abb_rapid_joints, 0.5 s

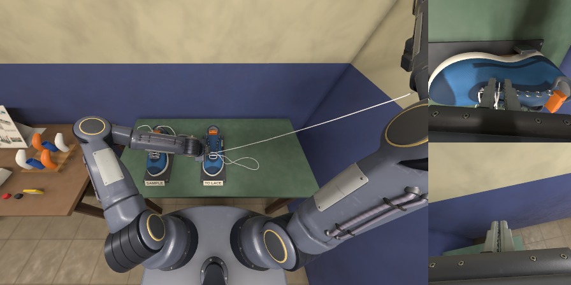R joints -15 16 -40 52 -47 92 -115, 397 -565 587, -9 -64 -77, -99 14 0, 3. L joints 25 63 52 119 -114 52 7, 469 45 126, 44 -22 -87, 90 2 44, 13. Torso joints 579. Base. Head 0 54. Camera 46 -1 803, 59 0 -81, 0 -100 0
T_ROB_R: MoveAbsJ [-15.2,15.6,-40.0,51.9,-46.5,92.4,-115.3], vmax, fine, tool0;
T_ROB_R: g_MoveTo 2.7;
T_ROB_L: MoveAbsJ [25.5,62.7,52.2,119.4,-113.8,51.9,6.9], vmax, fine, tool0;
T_ROB_L: g_MoveTo 13.0;
Set_torso [578.8];
Set_base [0.0,0.0,0.0];
Set_head [0.0,54.0];

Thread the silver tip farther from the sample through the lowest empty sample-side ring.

T_ROB_R: g_MoveTo 0.0;
T_ROB_L: MoveAbsJ [25.2,63.5,51.6,118.6,-114.4,51.7,6.9], vmax, fine, tool0;
T_ROB_L: g_MoveTo 0.0;
